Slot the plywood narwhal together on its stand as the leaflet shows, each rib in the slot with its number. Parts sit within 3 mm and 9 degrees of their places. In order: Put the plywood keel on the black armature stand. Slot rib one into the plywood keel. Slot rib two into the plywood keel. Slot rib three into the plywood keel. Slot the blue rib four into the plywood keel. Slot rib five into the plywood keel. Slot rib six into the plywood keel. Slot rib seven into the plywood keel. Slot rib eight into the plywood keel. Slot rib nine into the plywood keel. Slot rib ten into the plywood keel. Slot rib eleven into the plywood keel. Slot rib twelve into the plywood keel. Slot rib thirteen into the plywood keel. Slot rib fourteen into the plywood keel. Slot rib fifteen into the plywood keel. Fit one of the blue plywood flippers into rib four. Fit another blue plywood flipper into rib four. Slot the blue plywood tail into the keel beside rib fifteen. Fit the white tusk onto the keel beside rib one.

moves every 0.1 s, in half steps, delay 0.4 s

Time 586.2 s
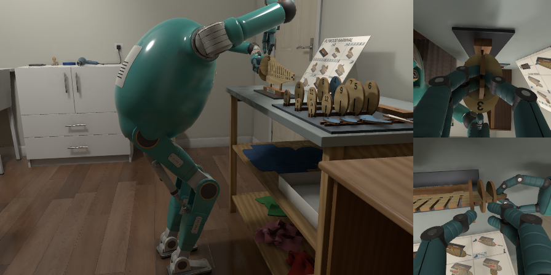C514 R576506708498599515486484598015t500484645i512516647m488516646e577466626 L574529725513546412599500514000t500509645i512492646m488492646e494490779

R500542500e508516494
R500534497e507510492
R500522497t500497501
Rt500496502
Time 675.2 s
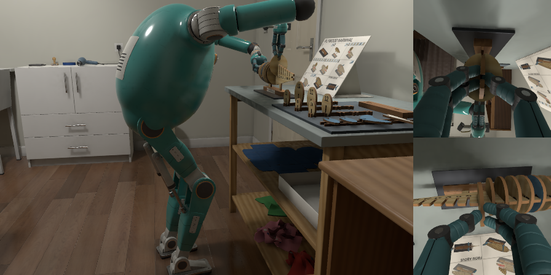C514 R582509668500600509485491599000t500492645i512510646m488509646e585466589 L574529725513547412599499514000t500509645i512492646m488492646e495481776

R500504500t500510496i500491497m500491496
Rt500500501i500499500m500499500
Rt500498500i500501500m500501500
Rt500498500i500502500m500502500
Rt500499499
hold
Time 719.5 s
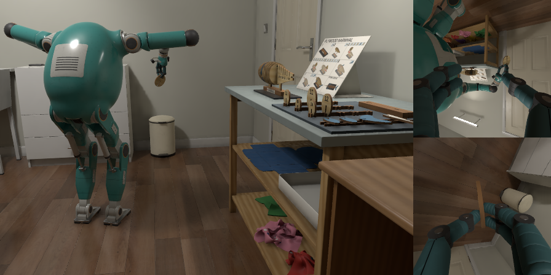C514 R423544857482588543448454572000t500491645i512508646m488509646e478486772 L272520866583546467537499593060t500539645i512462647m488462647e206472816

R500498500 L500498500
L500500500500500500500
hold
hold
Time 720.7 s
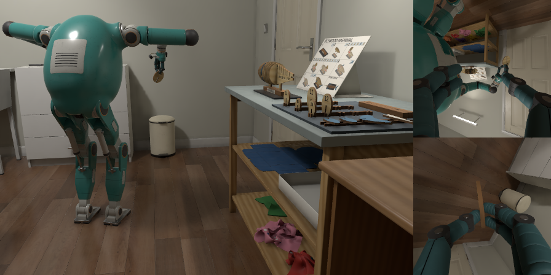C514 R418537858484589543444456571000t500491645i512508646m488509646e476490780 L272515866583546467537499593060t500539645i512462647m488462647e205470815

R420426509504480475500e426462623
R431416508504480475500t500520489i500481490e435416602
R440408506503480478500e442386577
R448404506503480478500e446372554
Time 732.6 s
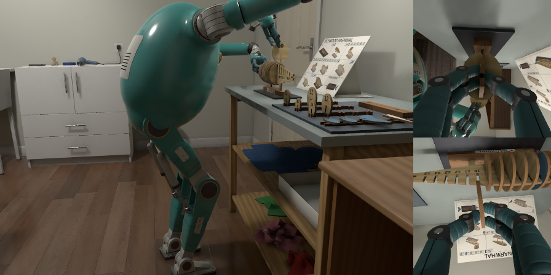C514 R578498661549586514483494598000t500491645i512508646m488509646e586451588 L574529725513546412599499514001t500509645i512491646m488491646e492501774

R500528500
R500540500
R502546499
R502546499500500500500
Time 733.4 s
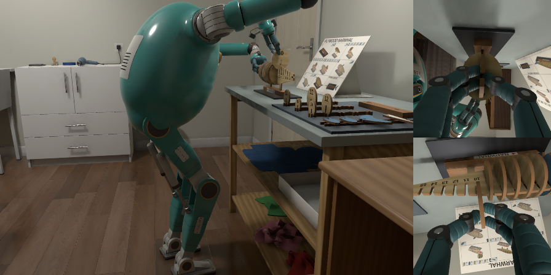C514 R579508661548587514486491599000t500491645i512508646m488509646e588458588 L574529725513546412599499514000t500509645i512492646m488492646e492501774

R502518499
hold
hold
hold
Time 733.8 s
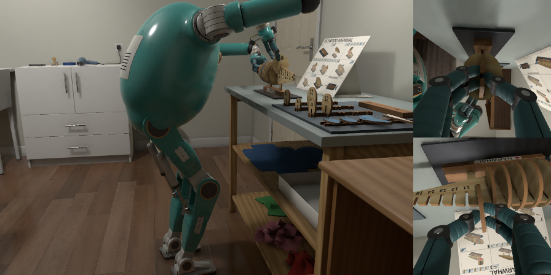C514 R578513661548587514486491599000t500491645i512508646m488509646e589460588 L574529725513546412599499514000t500509645i512492646m488492646e492501774

R502488499e498488497
R502470499e495476494
R502452499e491466494
R499442498
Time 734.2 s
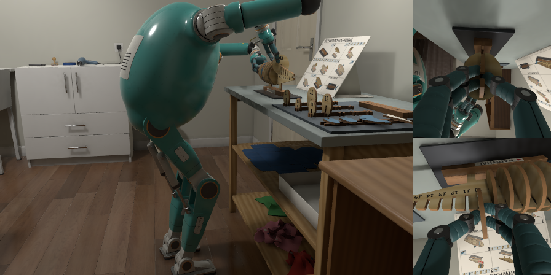C514 R578515661548587515486491599000t500492645i512508646m488509646e589461588 L574529725513546412599499514000t500509645i512492646m488492646e492501774

R500446497m500482491
R499462498
R499480498
hold
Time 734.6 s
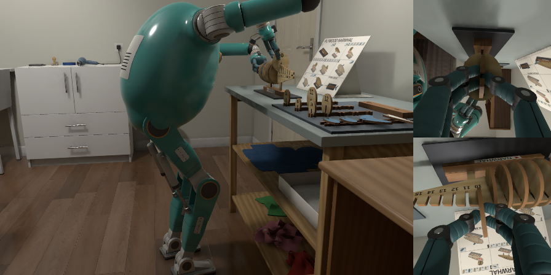C514 R579508661547587514486491599000t500492645i512508647m488510647e587456587 L574528725513546412599499514000t500509645i512492646m488491646e492501774

Ri500488494m500489495
hold
hold
R500500500t500514493
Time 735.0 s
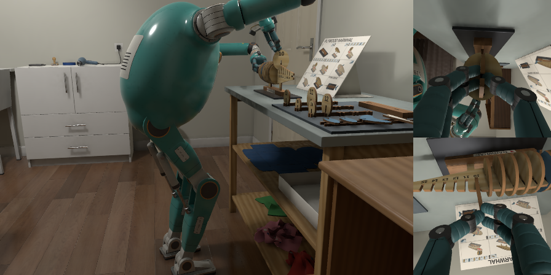C514 R579502661548587514486491599000t500498642i512503644m488503644e587453587 L574529725513546412599499514000t500509645i512492646m488492646e492501774

hold
R500496500i500488494 L500500500
R497486500t500510494i500490495m500491496
R497478500500500503500t500507495i500493496m500494497
R503480500498498511500t500500498i500499499m500500499
R508486501497498520500t500489501i500509501m500509501
R511492502496498528500t500483503i500515502m500514502
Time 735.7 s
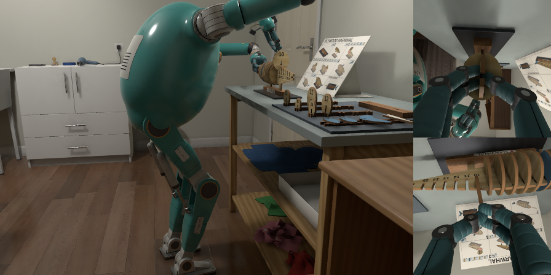C514 R578501661548587514486491599000t500499642i512503645m488503644e587452587 L574529725513546412599499514000t500509645i512492646m488492646e492501774

R510494503494496532500
R511498502495496534500
R512498503495498534500
R514498502494498532500i500501500
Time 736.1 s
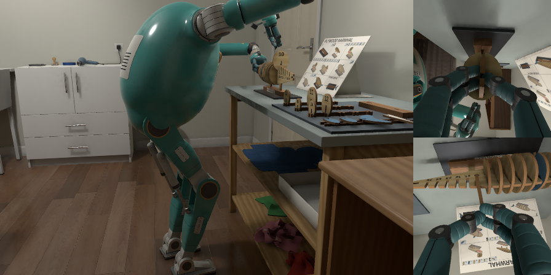C514 R579497661535593513486492599002t500491643i512509645m488510645e586452585 L574529725513546412599499514000t500509645i512492646m488492646e492501774

R511502502494496529500
R507506502497498520500t500501500i500499500m500499500
R504510502498500511500
hold
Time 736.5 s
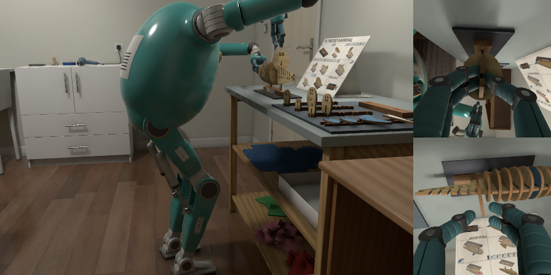C514 R581497661513599509486493599019t500481645i512518647m488517646e587455584 L574529725513546412599499514000t500509645i512492646m488492646e492501774

hold
Lt500480489i500517491
hold
R500504500499496498500i500499500
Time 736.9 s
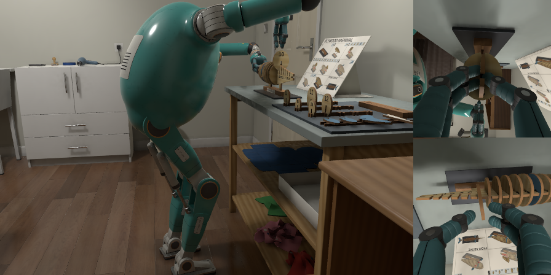C514 R582498662500600507486493599018t500482645i512517647m488517646e588458585 L574529725513546412599499514000t500509645i512492646m488492646e492501774

R501516502497486500500t500503499i500497499m500497499
R502526503497482500500t500503501i500496500m500497500
R504528502499488498500t500503499i500497499m500497499
R502522499t500499501i500500501m500501501
R500514500t500504500i500496500m500496500
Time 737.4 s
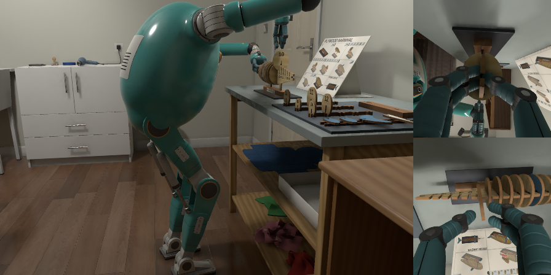C514 R582499662500600507483494598017t500482645i512517647m488517646e588458585 L574529725513546412599499514000t500509645i512492646m488492646e492501774

R500508500t500503501m500497501
Rt500504500i500495500m500495500
Rt500504500i500495500m500495500
Rt500505500i500495500m500495500
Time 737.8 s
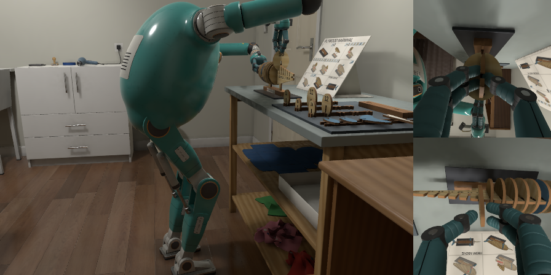C514 R582504662500600506476495597013t500484645i512514646m488514646e589461586 L574529725513546412599499514000t500509645i512492646m488492646e492501774

Rt500502500i500497500m500495500
Rt500506497i500495498m500495498
Rt500514492i500489494m500489494
Rt500521488i500483491m500484491
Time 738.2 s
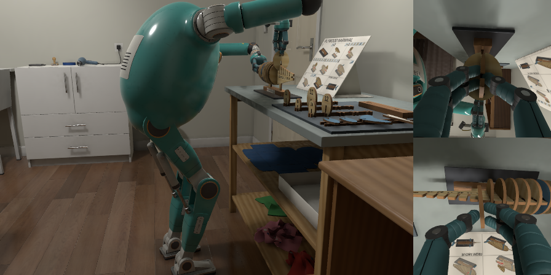C514 R582505662500600506476495597004t500489645i512510647m488510647e589462586 L574529725513546412599499514000t500509645i512492646m488492646e492501774

R500500500501506502500
R499498498501510502500t500520489i500483492m500484492e498492494
R498498497501512502500t500520489
R496498498502512499500
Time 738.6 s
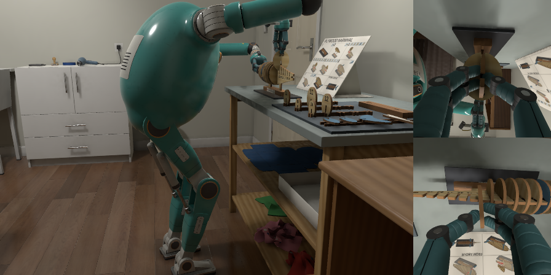C514 R582505662500600506476495597001t500490645i512508646m488508646e589462586 L574529725513546412599499514000t500509645i512492646m488492646e492501774

hold
R500498500
hold
hold
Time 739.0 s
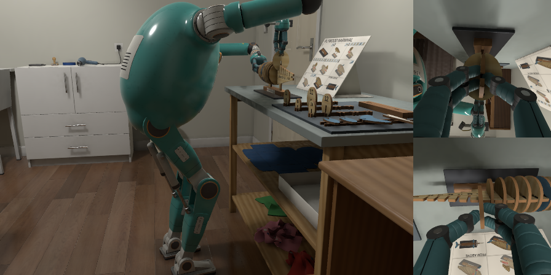C514 R582505662500600507484493599000t500491645i512508646m488508646e589461584 L574529725513546412599499514000t500509645i512492646m488492646e492501774

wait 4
R498496501
R498492501
R500488500
R499486498
R500502500
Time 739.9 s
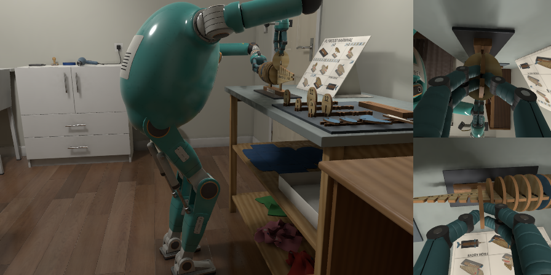C514 R582505662501600507485493599000t500491645i512508646m488508646e589461584 L574529725513546412599499514000t500509645i512492646m488492646e492501774

R500506500
hold
hold
hold
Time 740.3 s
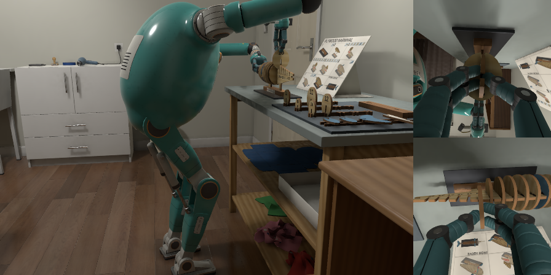C514 R582503662501600507485493599000t500491645i512508646m488508646e588460585 L574529725513546412599499514000t500509645i512492646m488492646e492501774

hold
R499512498499502498500
R498520497
R498528497499502498500
R499534498499502498500
R499536498
R502536499
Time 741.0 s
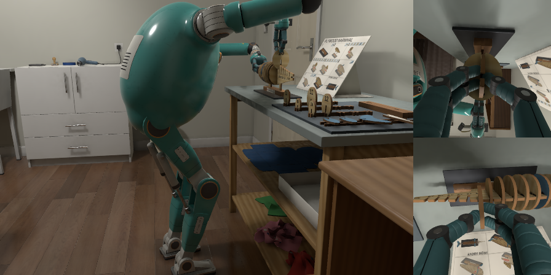C514 R582505662502600507486493599000t500491644i512508646m488508646e589461584 L574529725513546412599499514000t500509645i512492646m488492646e492501774

R502534499
R500538497
R500520497
hold
